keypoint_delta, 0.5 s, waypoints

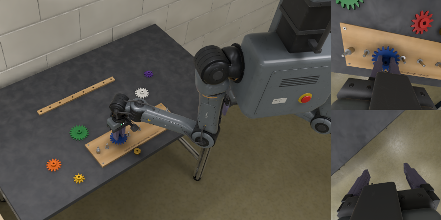R 481 1403 1231, 0 100 0, 97 0 23, 94. L -49 1445 1075, 0 100 0, 77 0 64, 21. Base. Camera 2342, 8 76 65, 99 -11 0

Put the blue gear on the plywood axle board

R500500500 L501524501483500486516500513 B500500500
